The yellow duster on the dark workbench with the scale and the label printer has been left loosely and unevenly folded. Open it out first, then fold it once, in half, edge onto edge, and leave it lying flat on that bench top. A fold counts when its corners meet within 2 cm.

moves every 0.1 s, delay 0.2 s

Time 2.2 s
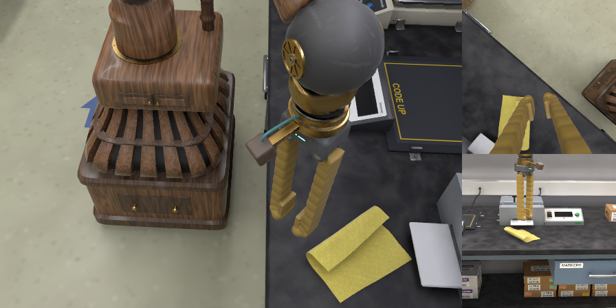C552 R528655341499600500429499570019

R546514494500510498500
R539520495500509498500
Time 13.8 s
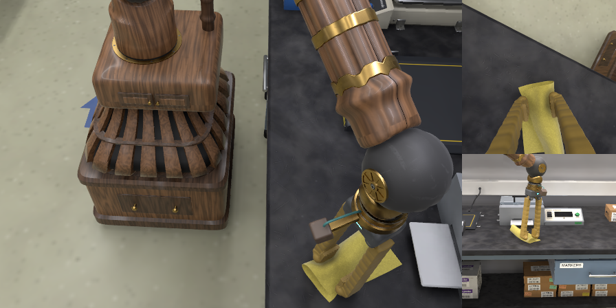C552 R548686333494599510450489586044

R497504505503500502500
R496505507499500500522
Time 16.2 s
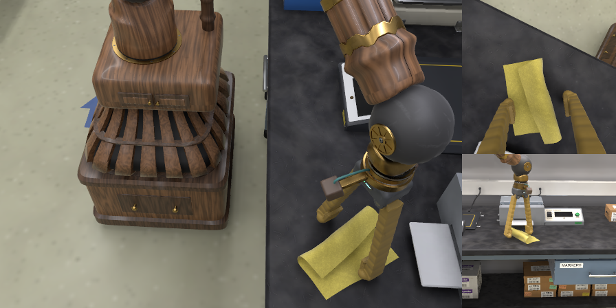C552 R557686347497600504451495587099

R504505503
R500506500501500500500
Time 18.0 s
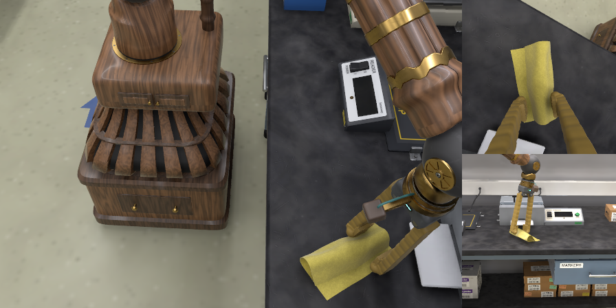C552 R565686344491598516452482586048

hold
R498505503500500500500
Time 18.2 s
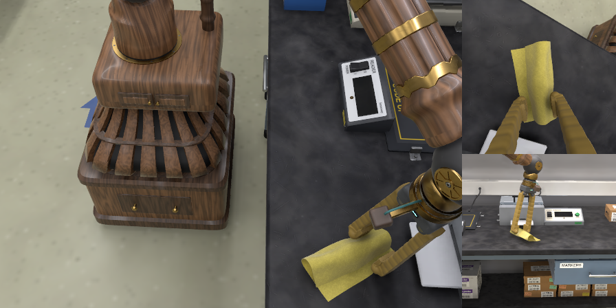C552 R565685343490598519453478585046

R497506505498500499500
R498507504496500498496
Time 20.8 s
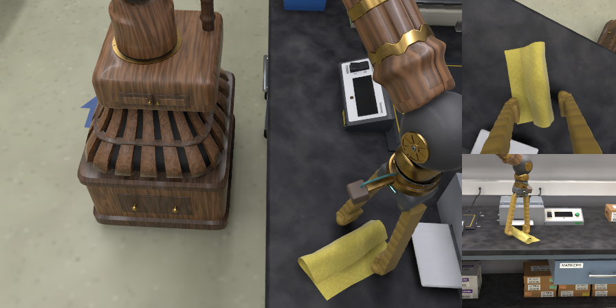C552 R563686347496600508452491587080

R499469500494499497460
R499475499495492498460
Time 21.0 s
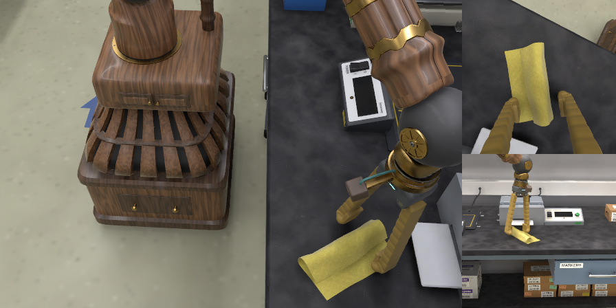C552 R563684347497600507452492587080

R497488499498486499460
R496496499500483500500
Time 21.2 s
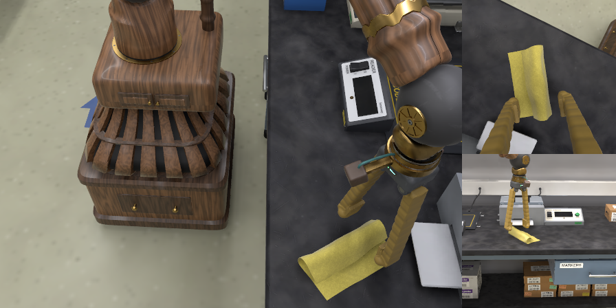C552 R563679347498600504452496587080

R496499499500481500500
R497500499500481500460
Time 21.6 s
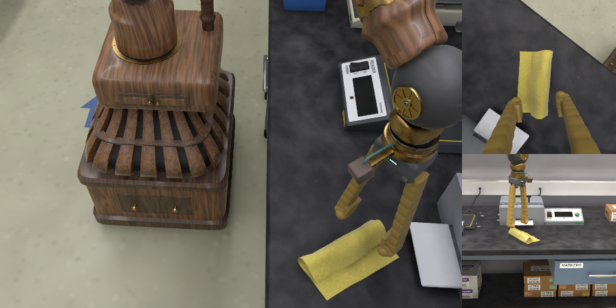C552 R561674347499600501435499576069

R496500499500481500466
R496500499500481500500
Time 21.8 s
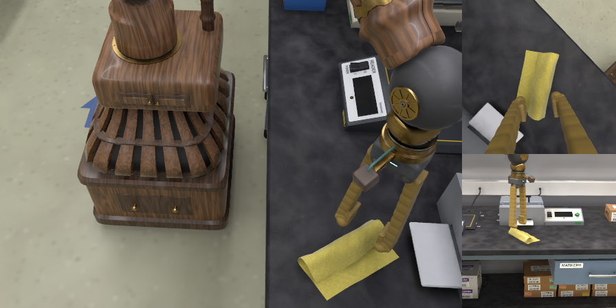C552 R561674346499600500422499563048

R496500499500482500500
R496500499500482500500
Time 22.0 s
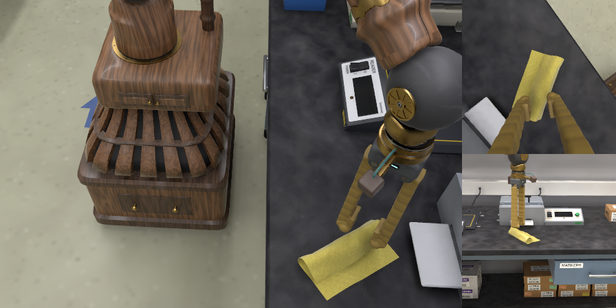C552 R560675346499600500414499551030

R496499499500482500500
R496499499500482500500
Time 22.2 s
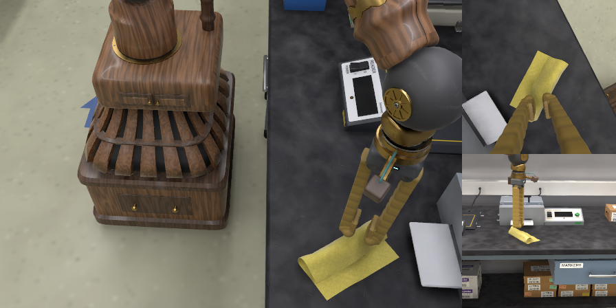C552 R559675346499600500409499542016

R496500499500482500500
R496500499500482500500
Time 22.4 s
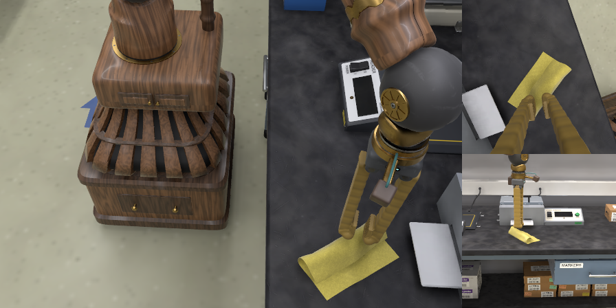C552 R558675346500600500403500526014

R496500499500482500500
R496500499500481500500
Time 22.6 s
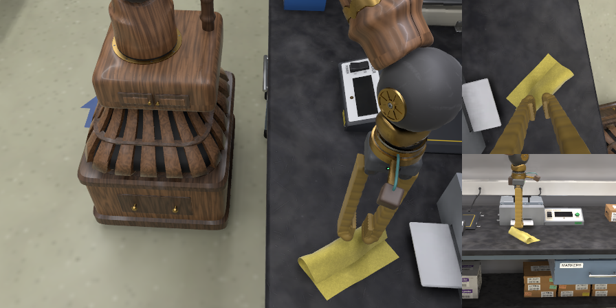C552 R557675346500600500401500513014

R496500499500481500500
R496500499500482500500
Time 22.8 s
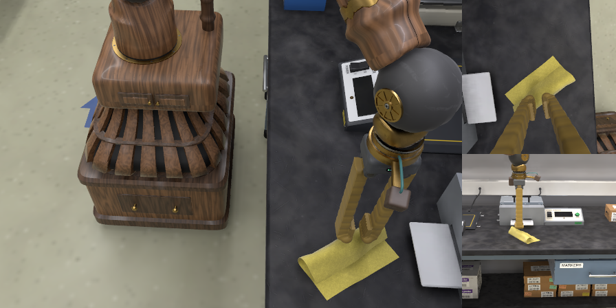C552 R556675345500600500400500499014

R496500499500482500500
R496500499500482500500
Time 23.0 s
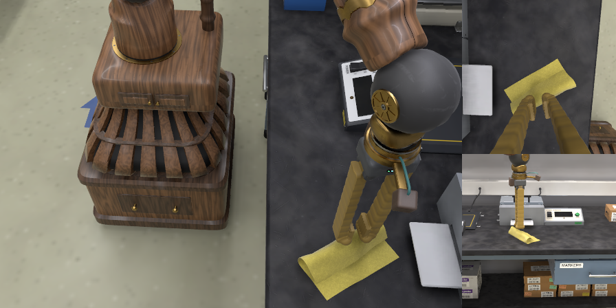C552 R556675345500600500401500488014

R496500499500483500500
R497500500500487500500
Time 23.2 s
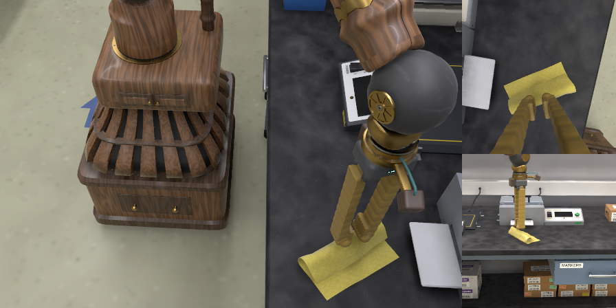C552 R555675345500600500404500471014

R499499500500492500500
R500499500500496500500
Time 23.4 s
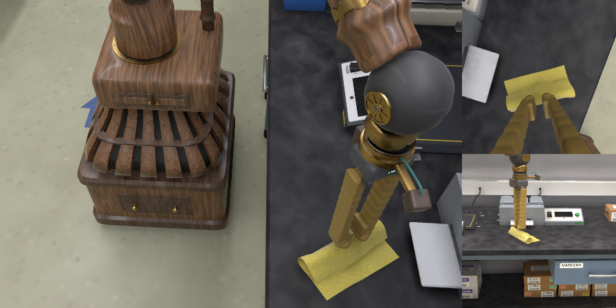C552 R554675345500600500407500462014

hold
hold
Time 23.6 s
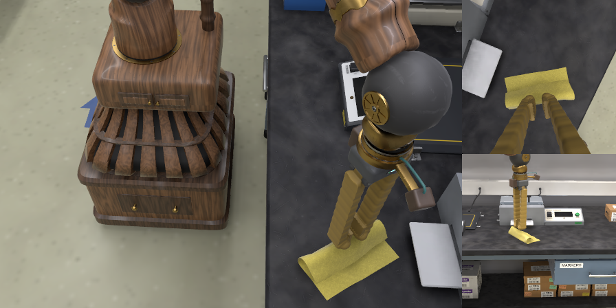C552 R553675345500600500411500454014

R498507499
R497514499
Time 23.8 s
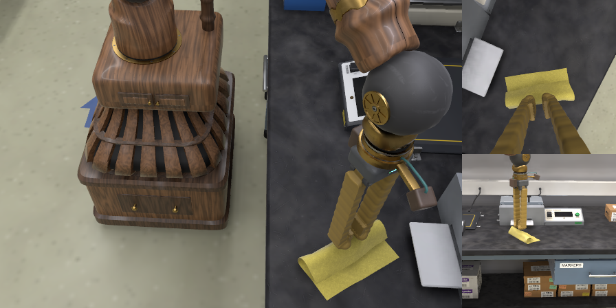C552 R554675344500600500412500452014

R498520499501500498500
R499521500502500496500
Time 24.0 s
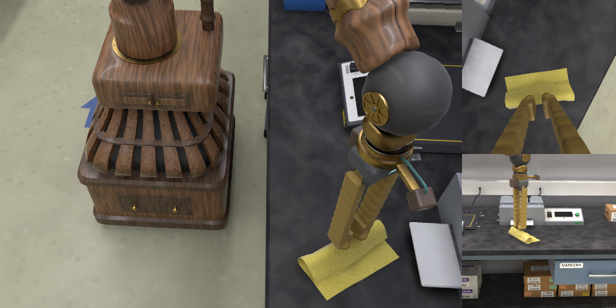C552 R553676344500600500412500452014

R499518500
R500512500501500498500
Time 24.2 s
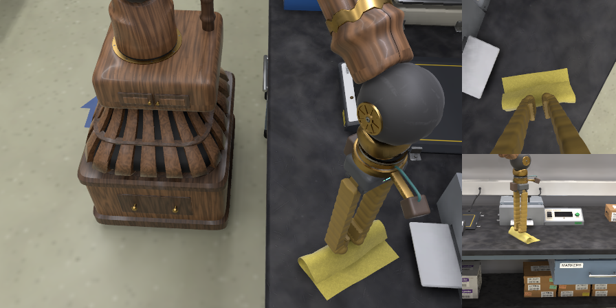C552 R553680344501600501412501452014

R500509500
R500508500500500500522
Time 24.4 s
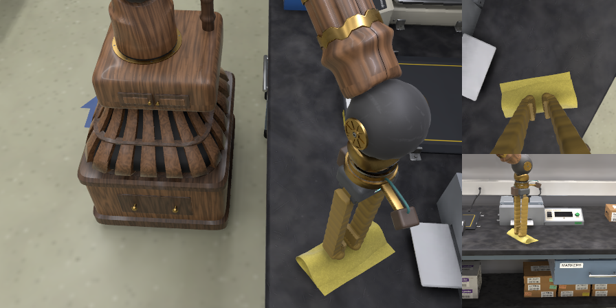C552 R553684344503600502412504452014

R502505501
R505503503499500501533
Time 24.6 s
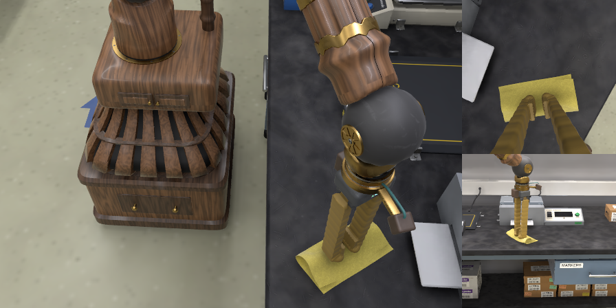C552 R553686344504600503412505452014

R506503504
R506503503500500501540
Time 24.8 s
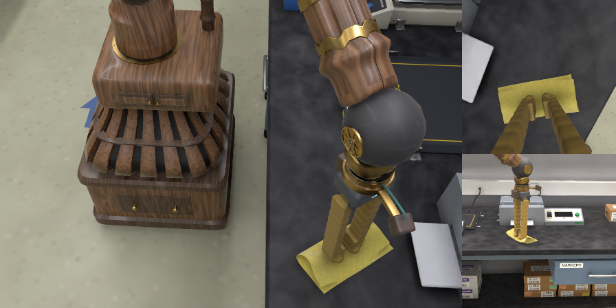C552 R553687344504600502412505452014

R505503503500500501540
R506504504500500500534
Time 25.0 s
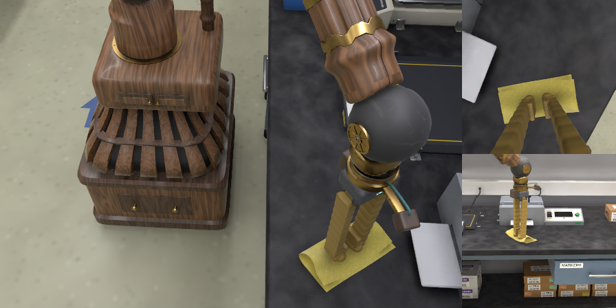C552 R554687345503600502412503452015

R506504504500500500500
R505504503500500500531
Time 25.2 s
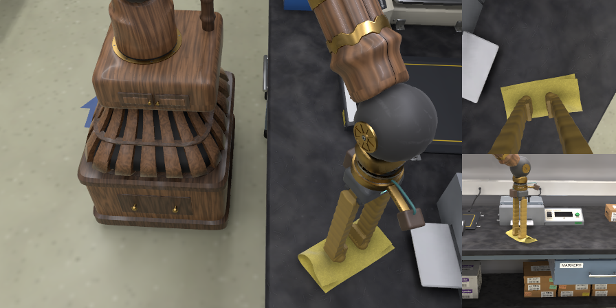C552 R555687345502600501412502452032

R503504502499500502500
R500503500498500503527
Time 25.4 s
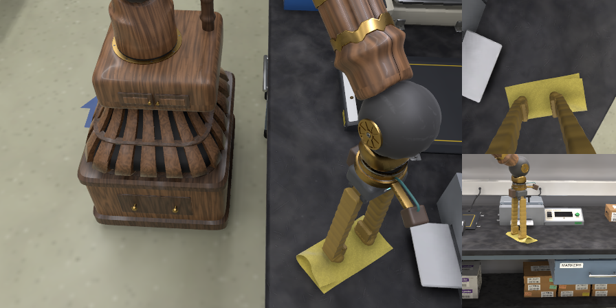C552 R557687346502600501412502452050

R497503498499500502500
R494503497500500501523
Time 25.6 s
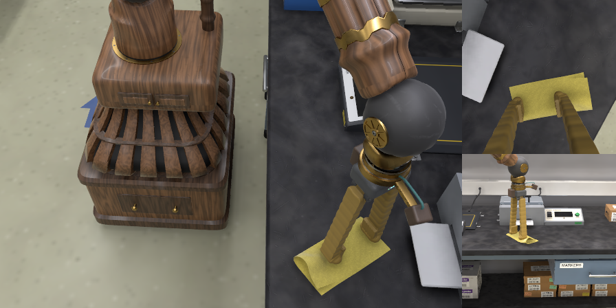C552 R558687347500600500412500452068

R492503497
R492503496500500500523
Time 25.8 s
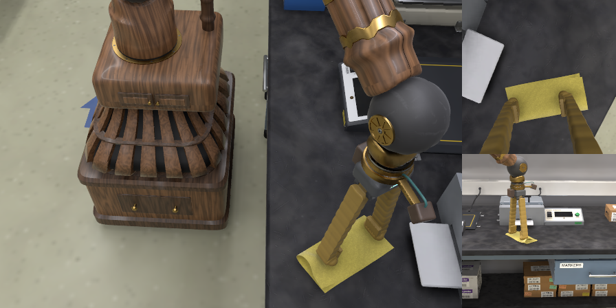C552 R557687346499600499412499452086

R492503496
R492503496
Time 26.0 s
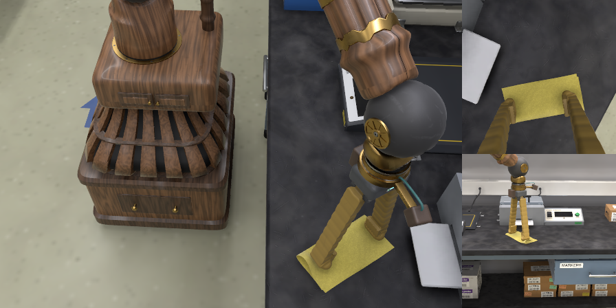C552 R556688346499600500412499452100

R493503496
R493503496
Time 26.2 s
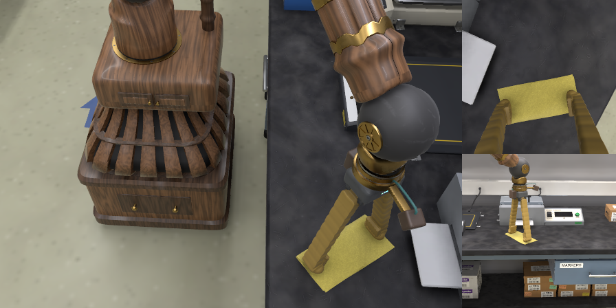C552 R554688345499600500412499452115

R495503498
R498502500
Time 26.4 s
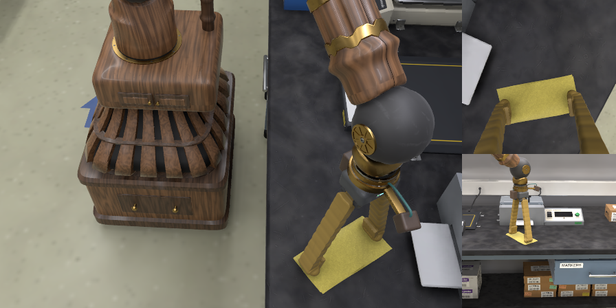C552 R552688344500600500412500452115

R499497500
R499490500
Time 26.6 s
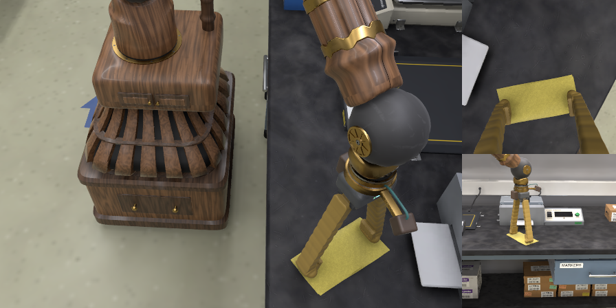C552 R551688343500600500412500452115

R500481500
R500476500
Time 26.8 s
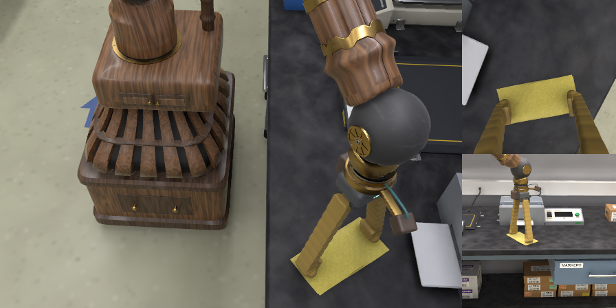C552 R551688343500600500412500452115

R500478500
R500483500
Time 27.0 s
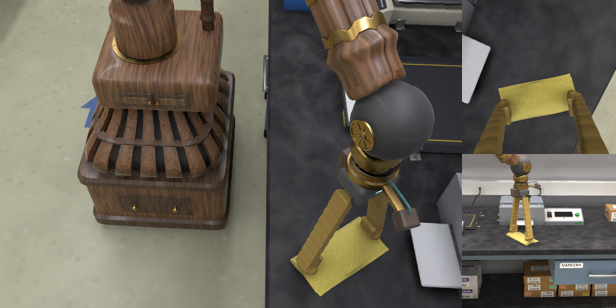C552 R551686343499600500412499452115

R500491500
hold
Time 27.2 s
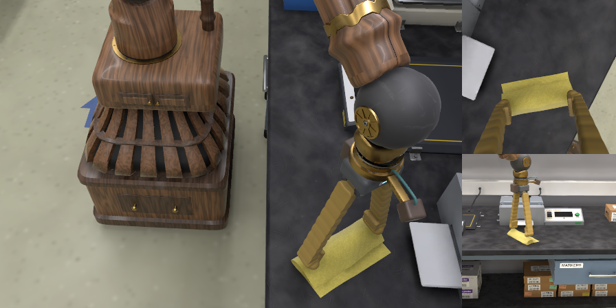C552 R551679343499600499412499452115

hold
R499500501500500500460
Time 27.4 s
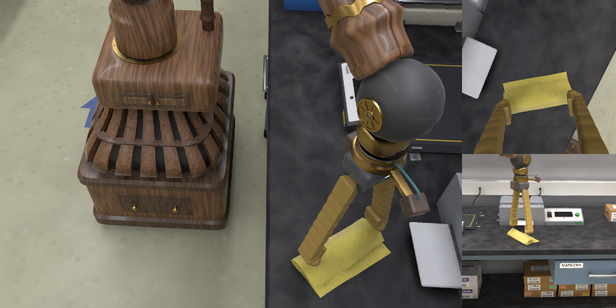C552 R551677343499600499412499452115

R498501503500499500460
R498501503500499500460
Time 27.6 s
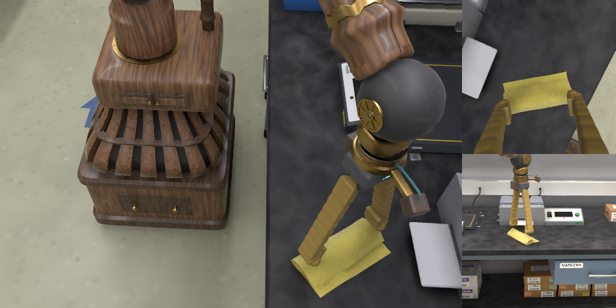C552 R551677343499600500412499452115

R498501503
R498501503500499499460
